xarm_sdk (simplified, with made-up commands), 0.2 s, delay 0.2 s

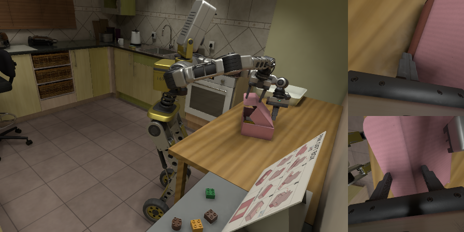R 472 -15 183, -12 0 -99, 99 -1 -12, 65. L 611 9 73, -1 -32 -95, -99 -12 5, 0. Base. Camera 352 -1273 611, -24 87 -44, 95 29 7
right.set_servo_cartesian([472.5, -14.8, 182.9, -173.0, 0.0, 89.4])
right.set_gripper_position(504)
left.set_servo_cartesian([610.7, 9.1, 73.5, 177.0, -18.6, -82.0])
left.set_gripper_position(0)
base.move(0.0, 0.0, 0.0)

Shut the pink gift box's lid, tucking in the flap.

right.set_servo_cartesian([470.9, -15.2, 167.8, -179.3, 0.2, 89.9])
right.set_gripper_position(503)
left.set_servo_cartesian([611.8, 9.5, 73.6, 177.1, -18.7, -82.0])
left.set_gripper_position(2)
base.move(-0.1, 0.0, 0.0)
